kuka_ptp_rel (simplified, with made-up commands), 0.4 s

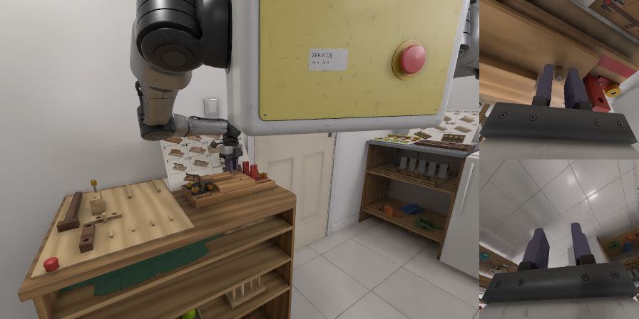R joints 78 79 -81 125 -94 88 140, 390 -381 277, 1 0 -100, 100 -6 1, 35. L joints 62 21 -81 79 64 -83 -87, 558 88 86, 0 0 -100, 58 -81 0, 20. Torso joints 471. Base. Camera -349 197 367, 95 -15 -26, -16 -99 -2

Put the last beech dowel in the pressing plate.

R: PTP_REL {A1 -0.01, A2 0.05, A3 -0.01, A4 0.13, A5 0.03, A6 0.00, A7 0.07}
L: PTP_REL {A1 0.80, A2 9.10, A3 -0.30, A4 11.28, A5 1.90, A6 -1.25, A7 2.08}
